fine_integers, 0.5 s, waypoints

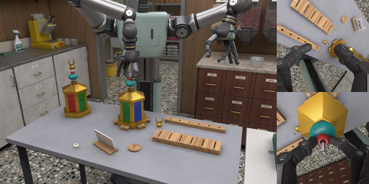R 405 -35 1107, -1 -1 -100, -69 -72 2, 18, tips 0 -19 145, 23 79 144, 0 17 147, -23 79 145. L 522 358 1244, 26 -35 -90, 23 -88 41, 40, tips 0 30 145, 23 -103 129, 0 -28 147, -23 -102 129. Base. Camera 1613 140 1489, -93 -10 -36, -10 99 -2
40507,-3538,110692,29011,-11636,-45,1777,0,-1853,14456,2303,7867,14446,0,1695,14665,-2303,7866,14512,52197,35832,124373,27010,3948,2933,3980,0,2964,14492,2303,-10261,12918,0,-2786,14661,-2303,-10208,12931,0,0,0

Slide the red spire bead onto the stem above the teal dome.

40513,-3564,111318,29009,-11640,-45,2417,0,-2327,14483,2303,7949,14404,0,2065,14638,-2303,7875,14509,52205,35824,124372,27018,3947,2934,4038,0,2979,14487,2303,-10199,12938,0,-2846,14652,-2303,-10141,12989,-7,-2,1
